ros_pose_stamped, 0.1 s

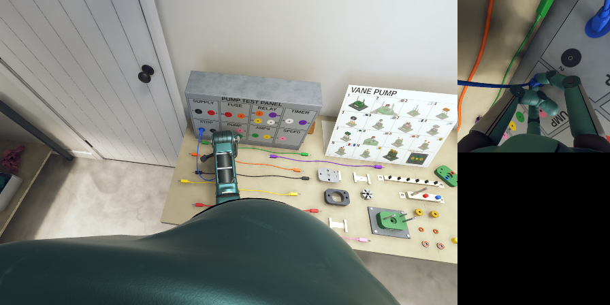R 570 183 912, 77 17 -62, 60 13 79, 20, tips 0 29 105, 12 7 148, -11 6 148. Base. Head 18 61. Camera 94 21 1688, 47 15 -87, 32 -95 0
pose: {position: {x: 0.5698, y: 0.1827, z: 0.9122}, orientation: {x: 0.563, y: 0.702, z: 0.340, w: 0.273}}
gripper: {position: 0.0204}
thumb: {thumb_x: 0.0000, thumb_y: 0.0293, thumb_z: 0.1054}
index: {index_x: 0.0121, index_y: 0.0070, index_z: 0.1483}
middle: {middle_x: -0.0107, middle_y: 0.0062, middle_z: 0.1482}
base: {forward: 0.0000, left: 0.0000, turn_left: 0.000}
head: {pan: 0.321, tilt: 1.057}

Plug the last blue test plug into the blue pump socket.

pose: {position: {x: 0.5675, y: 0.1827, z: 0.9121}, orientation: {x: 0.563, y: 0.702, z: 0.340, w: 0.273}}
gripper: {position: 0.0061}
thumb: {thumb_x: 0.0000, thumb_y: 0.0292, thumb_z: 0.1045}
index: {index_x: 0.0121, index_y: 0.0070, index_z: 0.1463}
middle: {middle_x: -0.0107, middle_y: 0.0062, middle_z: 0.1462}
base: {forward: -0.0002, left: 0.0000, turn_left: 0.000}
head: {pan: 0.319, tilt: 1.056}
